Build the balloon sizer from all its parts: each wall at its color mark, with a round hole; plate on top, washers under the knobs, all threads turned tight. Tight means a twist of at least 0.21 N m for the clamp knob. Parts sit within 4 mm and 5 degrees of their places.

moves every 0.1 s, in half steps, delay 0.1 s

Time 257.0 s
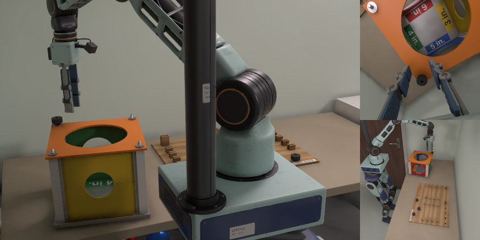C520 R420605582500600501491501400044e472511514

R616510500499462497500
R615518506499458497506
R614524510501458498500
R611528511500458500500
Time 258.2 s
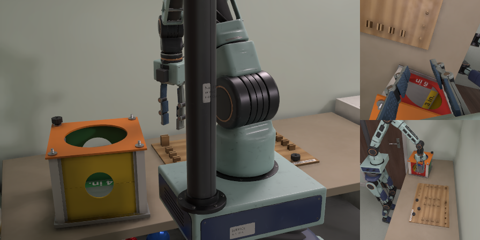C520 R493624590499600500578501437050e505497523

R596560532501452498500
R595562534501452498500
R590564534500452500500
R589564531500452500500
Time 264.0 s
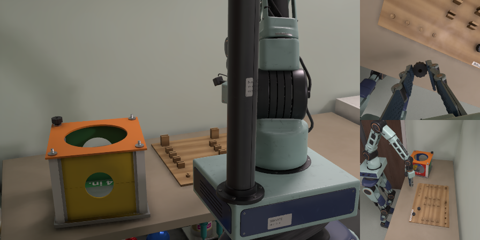C520 R537637584500600500550499587030e549497534

R452470458500436500500
R453472459498436499500
R453474461498438499500
R453474461497440501500
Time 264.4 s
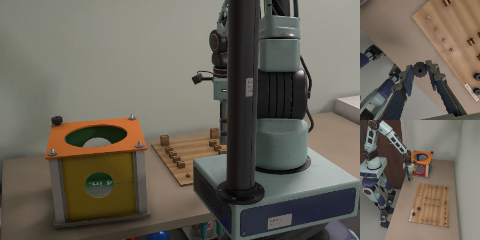C520 R526631575501600501504499600030e548492525

R452474462499438502500
R452476462500438500500
R450478462500438500500
R449478463498438499500
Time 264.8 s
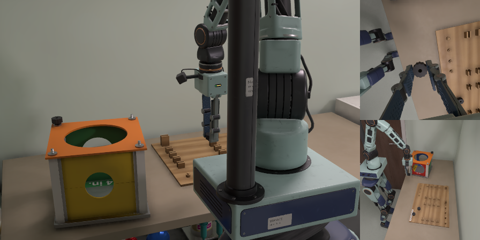C520 R516625567500600501458499591030e546489518

R451478464497438501500
R451480464499440502500
R451480464500438500500
R449480463500438500500
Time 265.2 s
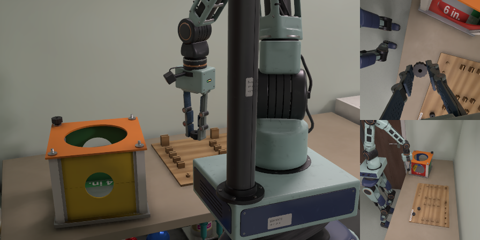C520 R505620559500600501421500562030e545487513

R448482465498438499500
R451482464498438499500
R450482466499438502500
R450482466499438502500
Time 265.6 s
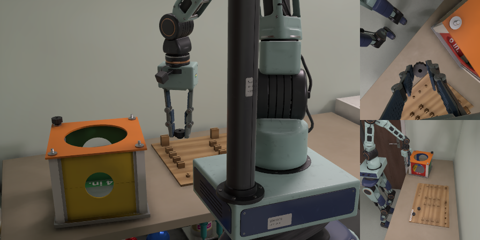C520 R494616552500600500402500518030e543486510

R448482465500438500500
R448482465498438499500
R450484466498440499500
R451484469499442502500
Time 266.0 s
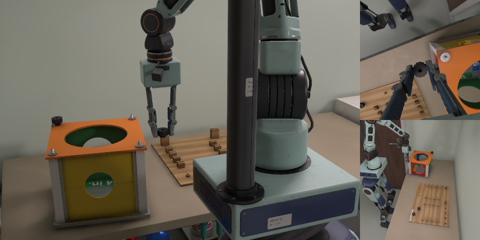C520 R482612544501600500404501472030e541486510

R454486470499446502500
R462488477500456500500e497508523
R474494485500468500500
R485496490499480502500
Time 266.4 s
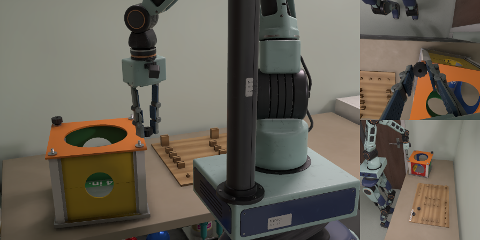C520 R473609538500600500421500438030e540487513

R492498494
hold
hold
hold
R487508512
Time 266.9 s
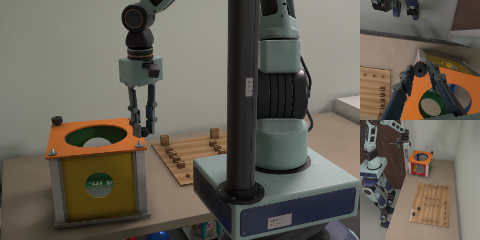C520 R472609537499600500425499434030e540487515

R479516521501500498500
R482518518
R491516509
hold
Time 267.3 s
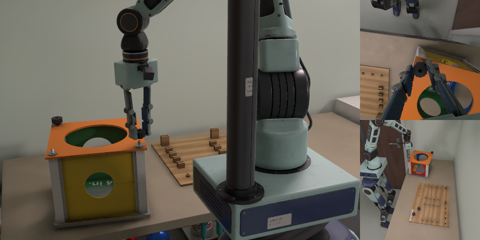C520 R469612541501600499425500434030e538490521

hold
R500500500
hold
R500500500500506500500
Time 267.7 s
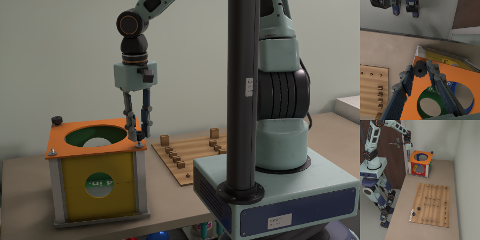C520 R469613541500600500425500434030e537491522

R500502500500538500500
R500502500500572500500
R498502499498588499500
R500502500499590502500
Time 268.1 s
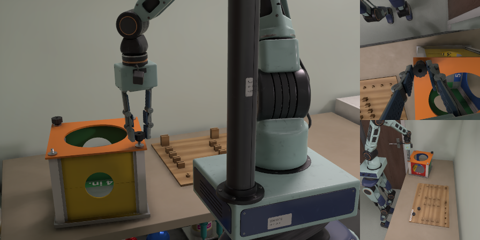C520 R469613541501600500406501465030e535490520

R500502500499590502500
R500502500500592500500
R500504500500590500500
R500502500500590500500
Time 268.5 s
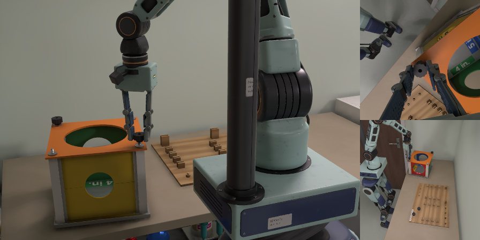C520 R468614541500600499406500533030e533489516

R500500500500592500500
R500502500498592499500
R500504500497590501500
R500504500499590502500
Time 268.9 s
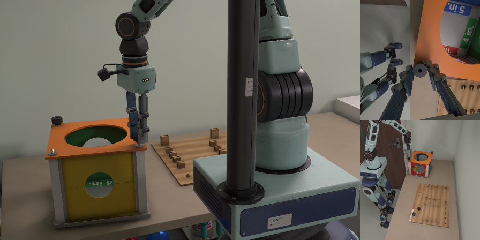C520 R468614541500600499448501585030e530488512

R502502501500592500500
R500500500500592500500
R501500498498590499500
R501502498498590499500
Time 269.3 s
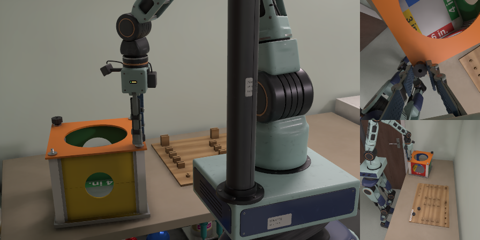C520 R468615541499600500515500599030e528487510

R503504499498590499500
R503504499500592500500
R502504496500592500500
R502502496498592499500
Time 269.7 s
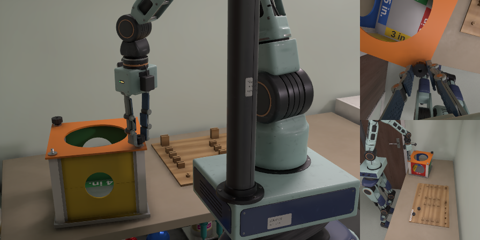C520 R468615541499600500574500567031e527487508

R502504496497592501500
R502504496497592501500
R500504496497590501500
R500502496497590501500
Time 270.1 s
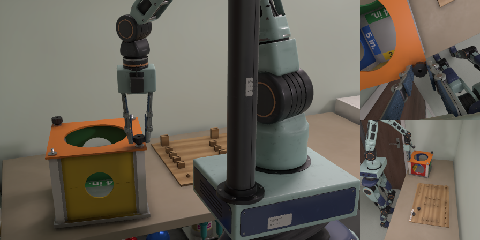C520 R469616542500600500600500504031e525487506

R500502496499590502500
R500504496499592502500
R500504496499592502500
R498502495497590501500
